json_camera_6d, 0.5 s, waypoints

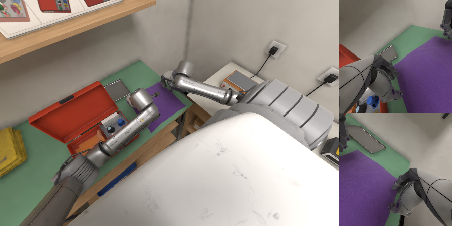R -9 -159 833, 1 51 86, -66 -64 39, 39, tips 14 23 134, 25 78 135, 7 79 135, -11 43 71. L -176 -32 757, 1 51 86, 66 64 -39, 39, tips 14 -23 134, 26 -78 135, 7 -79 135, -11 -43 71. Base. Head -40 60. Camera 711, 0 -50 -86
{"right": {"position": [-0.009, -0.159, 0.833], "rotation": [-0.749, 0.572, -0.335, -0.663, -0.640, 0.389], "gripper": 0.039, "thumb": [0.014, 0.023, 0.134], "index": [0.025, 0.078, 0.135], "middle": [0.007, 0.079, 0.135], "ring": [-0.011, 0.043, 0.071]}, "left": {"position": [-0.176, -0.032, 0.757], "rotation": [0.749, -0.571, 0.335, 0.662, 0.641, -0.388], "gripper": 0.039, "thumb": [0.014, -0.023, 0.134], "index": [0.026, -0.078, 0.135], "middle": [0.007, -0.079, 0.135], "ring": [-0.011, -0.043, 0.071]}, "base": [0.000, 0.000, 0.000], "head": [-0.695, 1.040]}

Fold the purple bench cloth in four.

{"right": {"position": [-0.002, -0.136, 0.883], "rotation": [-0.754, 0.569, -0.328, -0.656, -0.647, 0.387], "gripper": 0.039, "thumb": [0.014, 0.023, 0.134], "index": [0.025, 0.078, 0.135], "middle": [0.007, 0.079, 0.135], "ring": [-0.011, 0.043, 0.071]}, "left": {"position": [-0.177, -0.005, 0.805], "rotation": [0.756, -0.565, 0.330, 0.654, 0.651, -0.385], "gripper": 0.040, "thumb": [0.014, -0.023, 0.134], "index": [0.026, -0.079, 0.135], "middle": [0.007, -0.079, 0.135], "ring": [-0.011, -0.043, 0.071]}, "base": [0.000, 0.000, 0.000], "head": [-0.694, 1.040]}
